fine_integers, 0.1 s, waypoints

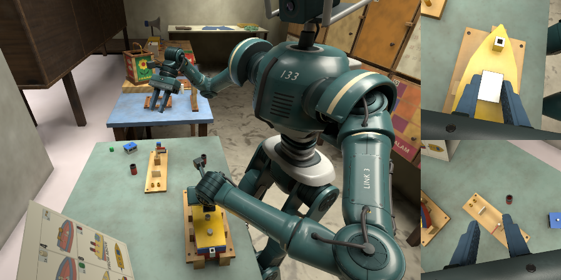R 401 -293 1064, 49 34 -80, 57 -82 0, 33. L 349 49 892, -17 -56 -81, -96 29 1, 29. Base. Camera 555 514 1441, -36 -76 -54, -91 41 2
40135,-29271,106352,-26824,-8458,-8993,3274,34895,4927,89170,15470,-20781,4946,2898,0,0,0

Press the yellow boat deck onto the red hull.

40132,-29240,106348,-26826,-8461,-9001,3275,34878,4926,89568,15496,-20822,4946,60,66,38,0
